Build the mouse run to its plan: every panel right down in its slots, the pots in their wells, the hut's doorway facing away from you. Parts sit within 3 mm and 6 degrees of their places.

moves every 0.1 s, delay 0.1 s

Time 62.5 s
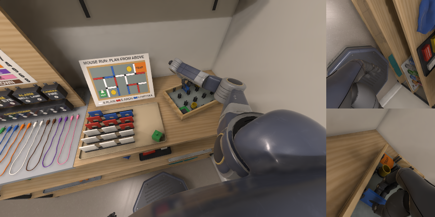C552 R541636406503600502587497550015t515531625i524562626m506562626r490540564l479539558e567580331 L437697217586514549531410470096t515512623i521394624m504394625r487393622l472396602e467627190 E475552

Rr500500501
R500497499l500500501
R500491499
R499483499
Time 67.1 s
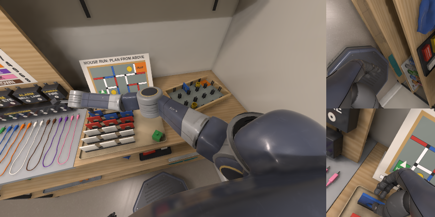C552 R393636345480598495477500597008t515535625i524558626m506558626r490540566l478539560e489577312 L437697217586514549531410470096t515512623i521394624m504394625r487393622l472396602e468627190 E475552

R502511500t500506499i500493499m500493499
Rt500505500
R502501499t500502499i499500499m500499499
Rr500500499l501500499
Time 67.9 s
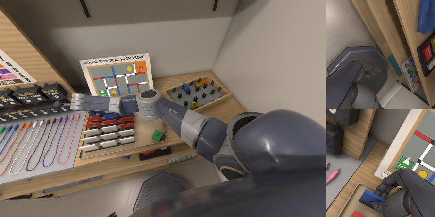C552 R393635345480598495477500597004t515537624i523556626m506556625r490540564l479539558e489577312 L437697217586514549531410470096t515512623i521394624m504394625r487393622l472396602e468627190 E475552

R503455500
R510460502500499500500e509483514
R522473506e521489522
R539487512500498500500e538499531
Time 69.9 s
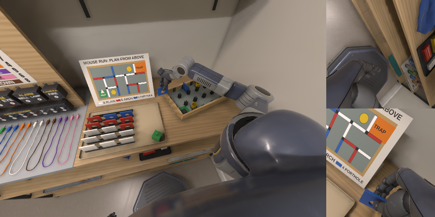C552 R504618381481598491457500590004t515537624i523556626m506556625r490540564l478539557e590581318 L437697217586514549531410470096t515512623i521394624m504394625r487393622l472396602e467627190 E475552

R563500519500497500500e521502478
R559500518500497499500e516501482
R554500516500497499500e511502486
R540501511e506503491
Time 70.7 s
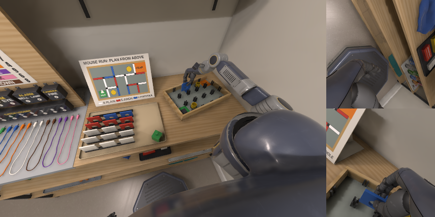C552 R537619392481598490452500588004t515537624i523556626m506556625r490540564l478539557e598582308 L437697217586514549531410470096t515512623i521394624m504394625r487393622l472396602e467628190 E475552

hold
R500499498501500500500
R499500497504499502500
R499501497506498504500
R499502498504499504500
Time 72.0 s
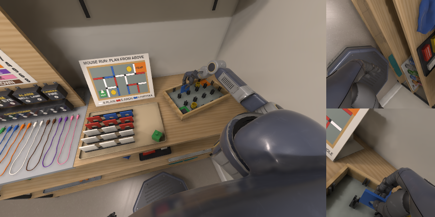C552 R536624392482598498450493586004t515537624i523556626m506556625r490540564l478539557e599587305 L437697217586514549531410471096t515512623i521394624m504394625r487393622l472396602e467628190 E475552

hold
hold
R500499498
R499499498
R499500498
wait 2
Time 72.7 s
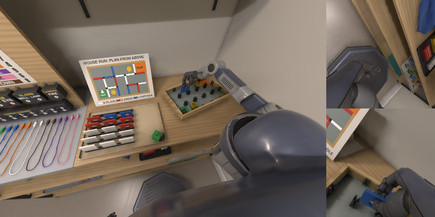C552 R536625392482598498450493586004t515537624i523556626m506556625r490540564l478539557e599588305 L437697217586514549531410471096t515512623i521394624m504394625r487393622l472396602e467627190 E475552

hold
R499500499501500499500
R499502499
R499503498501500499500
R499503498
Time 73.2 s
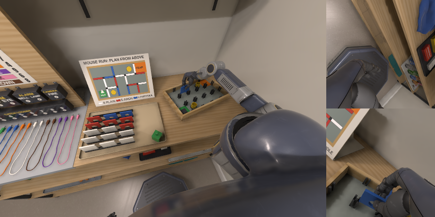C552 R536626392484599499450492586004t515537624i523556626m506556625r490540564l478539557e599588304 L437697217586514549531410471096t515512623i521394624m504394625r487393622l472396602e467627190 E475552

R499502498500500500500
R498500498499500501500
R499500499499500502500
R501500500499500503500
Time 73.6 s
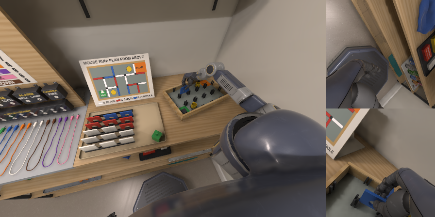C552 R535627392482598498450493586004t515537624i523556626m506556625r490540564l478539557e598589304 L437697217586514549531410471096t515512623i521394624m504394625r487393622l472396602e467628190 E475552

R501502499499500503500
R501505499499500502500e500501499
R501507500499500502500
R502508500499500502500
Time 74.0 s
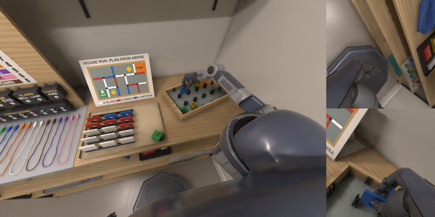C552 R536629392479598496450492586004t515537624i523556626m506556625r490540564l478539557e598590304 L437697217586514549531410471096t515512623i521394624m504394625r487393622l472396602e467628190 E475552

R501510499
R501511499500500501500
R501511499
R500509499
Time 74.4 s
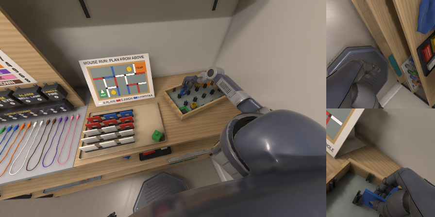C552 R537634392477597496450492586004t515537624i523556626m506556625r490540564l478539557e597593303 L437697217586514549531410471096t515512623i521394624m504394625r487393622l472396602e467628190 E475552

R500507499
R500504499
hold
hold
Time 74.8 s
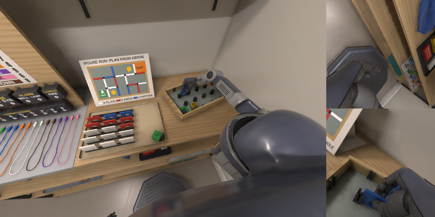C552 R537636392477597496450492586004t515537624i523556626m506555625r490540564l478539557e596594303 L437697217586514549531410470096t515512623i521394624m504394625r487393622l472396602e467628190 E475552

Rt500501500
R500500499m500499500
Rt500499500i500501500m500501500
Rt500498500i500503500m500503500
Rt500496500i500504500m500504500
Rt500496500i500506500m500506500
Ri500504500m500504500r500500501l500500501
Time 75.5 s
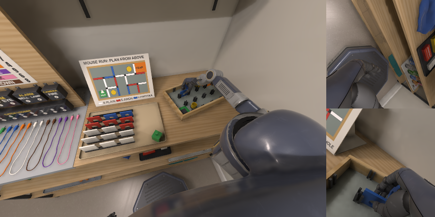C552 R537637392477597496450492586012t515533624i523561626m506560625r490540564l478539557e596594303 L437697217586514549531410470096t515512623i521394624m504394625r487393622l472396602e467628190 E475552

Rt500498500r500500502
R500498499l500500501
R500491499l501500501
R499482499
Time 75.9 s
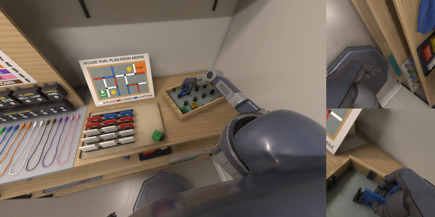C552 R537635392477597496450492586016t515532624i523563626m506562625r490540566l478539559e596594303 L437697217586514549531410471096t515512623i521394624m504394625r487393622l472396602e467628190 E475552

R498477498e505486504
R495477496
R486485491499502500500
R472494486499503500500
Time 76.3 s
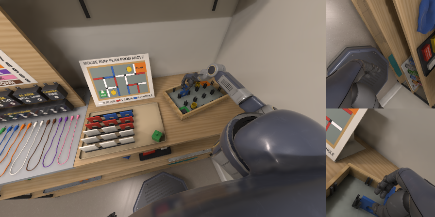C552 R534627391477597496451493587016t515532624i523563626m506562625r490540566l479539559e598590304 L437697217586514549531410470096t515512623i521394624m504394625r487393622l472396602e467628190 E475552

R457498480499503499500
R447499474499504499500e493498511
R442500471499505499500e489499515
R441499471499505500500e482502520
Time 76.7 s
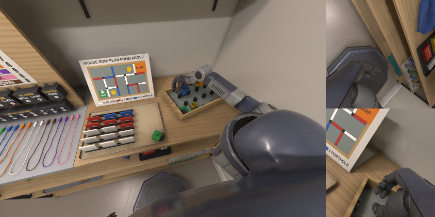C552 R513627380478598496457494590016t515532624i523563626m506562625r490540566l479539559e595589309 L437697217586514549531410470096t515512623i521394624m504394625r487393622l472396602e467628190 E475552

R441499472499505500500e476504523
R442499472499505499500e469505526
R442499471499505499500e463504528
R441499471499505500500e457503528
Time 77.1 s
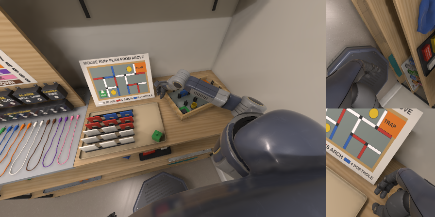C552 R487627368479598496463496593016t515532624i523563626m506562625r490540566l479539559e581591319 L437697217586514549531410471096t515512623i521394624m504394625r487393622l472396602e467628190 E475552

R441499471498505500500e451502527
R442500472498506500500e446501524
R443500472499506499500e442498521
R443500472499505499500e440497516
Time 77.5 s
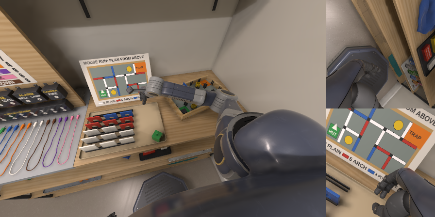C552 R462627355480598495471499596016t515532624i523563626m506562625r490540566l479539559e558591330 L437697217586514549531410470096t515512623i521394624m504394625r487393622l472396602e467628190 E475552

R448504474499504500500e444500508
R456509478500503500500e452501502
R471511485500502500500
R486510492500502500500
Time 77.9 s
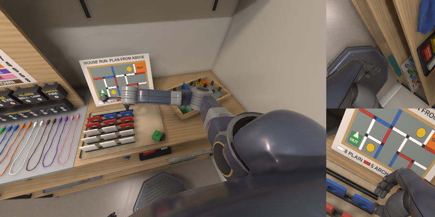C552 R443630346480598495476500597016t515532624i523563626m506562625r490540566l479539559e538591331 L437697217586514549531410470096t515512623i521394624m504394625r487393622l472396602e468627190 E475552

R496506497
hold
hold
hold
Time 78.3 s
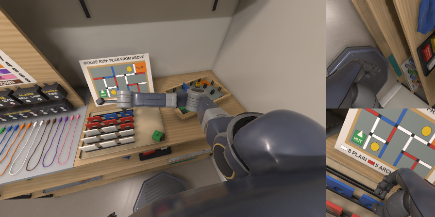C552 R441632345480598495477500597016t515532624i523563626m506562625r490540566l479539559e536592331 L437697217586514549531410470096t515512623i521394624m504394625r487393622l472396602e467627190 E475552

hold
R501509499t500505500i500494500m500495500
R501519499
R501518499i500494500m500495500
R501511500t500504500i500494500m500495500
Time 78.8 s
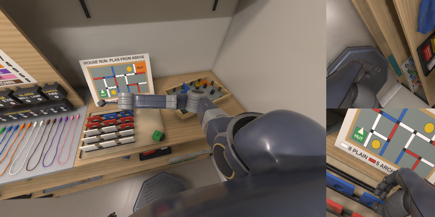C552 R442637345480598495477500597007t515536624i523558626m507558625r490540566l479539559e537595329 L437697217586514549531410470096t515512623i521394624m504394625r487393622l472396602e467628190 E475552

R501505499t500504500i500494500m500495500
R501501499t500499500m500497500
Rt500502499i500498499m500500499
R501499499r500500499l500500499
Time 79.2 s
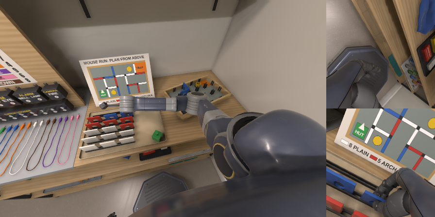C552 R442639345480598495477500597004t515535625i524553626m507554626r490540566l479539559e537596329 L437697217586514549531410470096t515512623i521394624m504394625r487393622l472396602e467628190 E475552

R501492499r500500498e500494503
R500481500e499489506
R500466500e497484508
R502456499e497482508
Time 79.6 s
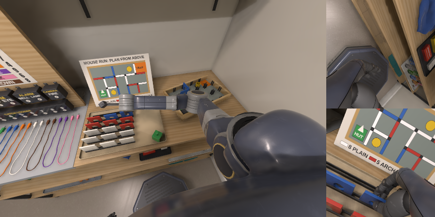C552 R442634345480598495477500597004t515536624i524554626m507556625r490540564l479539558e536592331 L437697217586514549531410470096t515512623i521394624m504394625r487393622l472396602e467628190 E475552

R509460501500502500500e502483507
R519472503500505500500e509489505
R535485507500509500500e522498502
R549494511500513500500e534505498
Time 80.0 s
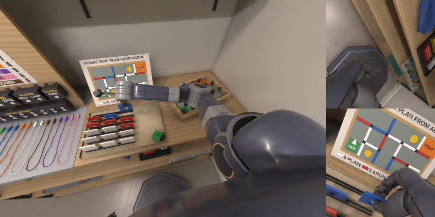C552 R447619347479598497482500598004t515536624i524554626m507556625r490540564l479539558e541587333 L437697217586514549531410470096t515512623i521394624m504394625r487393622l472396602e467628190 E475552

R558499513499515500500e541508494
R563500513499517500500e544508491
R564501513500517500500e544508487
R563500513500517499500e543507485
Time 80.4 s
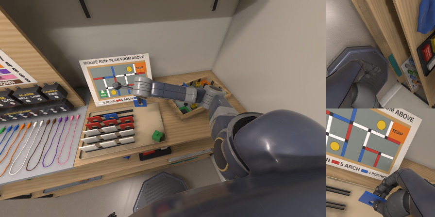C552 R473618353479598501506500600004t515536624i524554626m507556625r490540564l479539558e560591330 L437697217586514549531410470096t515512623i521394624m504394625r487393622l472396602e467627190 E475552

R562500513500517499500e541506482
R562500513500517499500e540504480
R563500514500517499500e538504477
R563500514500518500500e535504475
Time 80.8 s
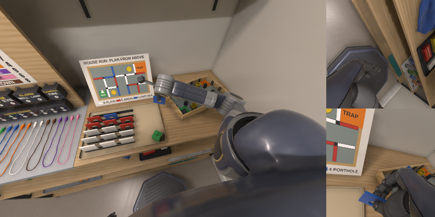C552 R500618360480598507531500595004t515536624i524554626m507556625r490540564l479539558e578593321 L437697217586514549531410470096t515512623i521394624m504394625r487393622l472396602e467628190 E475552

R562499513500518500500e533503474
R562499513500517499500e529501474
R562499513500517499500e526501473
R562499513500517500500e523500474
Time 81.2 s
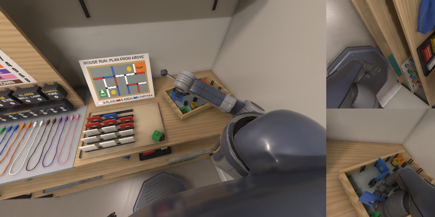C552 R527618367483598511555500583004t515536624i524554626m507556625r490540564l479539558e591594309 L437697217586514549531410470096t515512623i521394624m504394625r487393622l472396602e467627190 E475552

R562500513500517500500e520499476
R562499514500517499500e516498479
R562499514500517499500e513497482
R560499513500517500500e511496485
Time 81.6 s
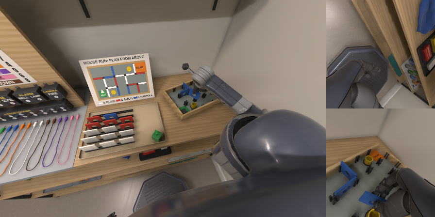C552 R555619374486598515575500566004t515536624i524554626m507556625r490540564l479539558e599594299 L437697217586514549531410470096t515512623i521394624m504394625r487393622l472396602e467628190 E475552

R552499511501515500500e508497489
R541500508501512499500e506497493
R525505504500507499500
R511509502500503500500
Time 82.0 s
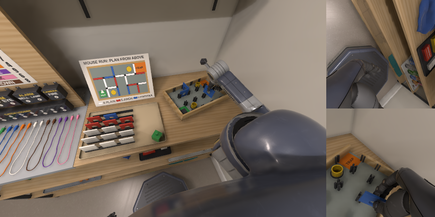C552 R576619379489598518587500550004t515536624i524554626m507556625r490540564l479539558e602593295 L437697217586514549531410470096t515512623i521394624m504394625r487393622l472396602e467628190 E475552

R502512500
R500511499
R499506499
R499502499
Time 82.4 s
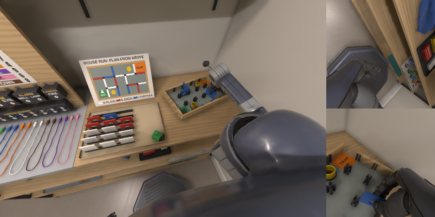C552 R577624380489598518587501548004t515536624i524554626m507556625r490540564l479539558e601595294 L437696217586514549531410470096t515512623i521394624m504394625r487393622l472396602e467628190 E475552

hold
hold
R501500498502505502500
R502501498503509503500
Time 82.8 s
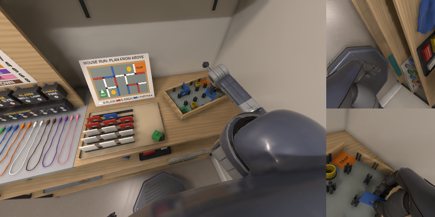C552 R578624380489597519589501546004t515536624i524554626m507556625r490540564l479539558e601596294 L437696217586514549531410470096t515512623i521394624m504394625r487393622l472396602e467628190 E475552

R501502498502506502500
R500502498500502501500
R499503499
R499503499
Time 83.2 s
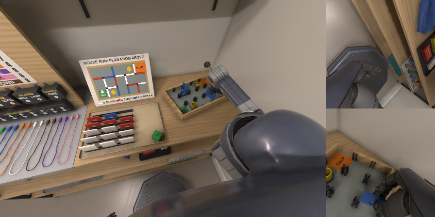C552 R578626379488597521591503541004t515536624i524554626m507556625r490540564l479539558e600597294 L437696217586514549531410470096t515512623i521394624m504394625r487393622l472396602e467628190 E475552

R500502498
R501500497499500499500
R500500498498500499500
R499500500497500498500
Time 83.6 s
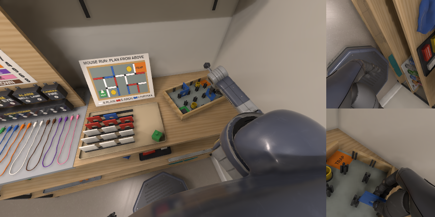C552 R578627379489597520591502541004t515536624i524554626m507556625r490540564l479539558e600598294 L437696217586514549531410470096t515512623i521394624m504394625r487393622l472396602e467628190 E475552

R499502501e500495505
R499505501498500499500
R499507500
R498508500498500499500
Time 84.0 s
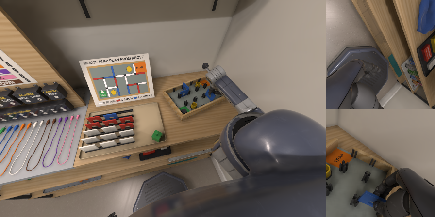C552 R578629380490598516591502541004t515536624i524554626m507556625r490540564l479539558e599597296 L437697217586514549531410470096t515512623i521394624m504394625r487393622l472396602e467628190 E475552

R499510500
R499511500499500499500
R499511500
R499510499
